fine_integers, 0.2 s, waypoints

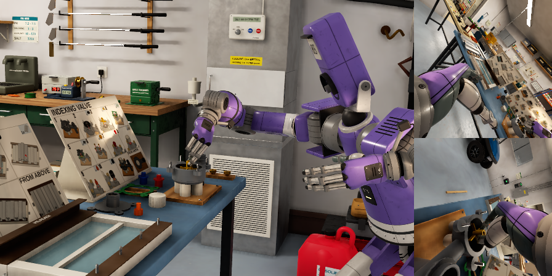R 550 -209 990, 50 -12 -86, 29 96 3, 4, tips 16 34 124, 16 61 125, 7 45 63, -10 43 56. L 421 284 1081, 33 -93 -18, -92 -36 17, 96, tips 15 12 123, 21 -106 124, 4 -106 125, -13 -107 122. Base. Camera 1173 1318 1373, -40 -90 -18, -92 40 3
55041,-20868,99003,3970,25739,-633,407,1576,3366,12364,1629,6059,12467,674,4488,6310,-1021,4312,5552,42062,28356,108115,16664,-9707,12307,9600,1502,1196,12309,2112,-10563,12425,397,-10617,12531,-1256,-10691,12154,0,0,0

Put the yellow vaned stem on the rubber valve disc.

55042,-20868,98704,3967,25731,-633,0,1611,4325,12108,1743,5171,12194,673,4493,6307,-1019,4315,5545,42056,28350,108107,16664,-9704,12303,9600,1501,1196,12309,2112,-10563,12425,397,-10617,12531,-1257,-10691,12154,0,0,0
